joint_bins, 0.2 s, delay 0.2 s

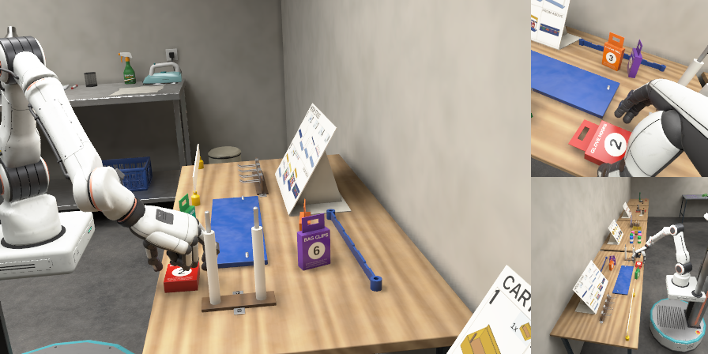R joints 54 21 110 38 62 -99, 492 -294 52, 2 36 -93, 100 -2 1, 90, tips 21 11 177, 34 122 178, 9 122 178, -14 58 92, -31 57 81. Torso joints 403. Base. Camera 607 -1439 616, 8 95 -31, 99 -10 -5

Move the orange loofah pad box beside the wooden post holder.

120 109 138 134 112 166 168 128 128 128 128 128 128 128 128 128 128 128 128 128 128 130 128 128 128 128
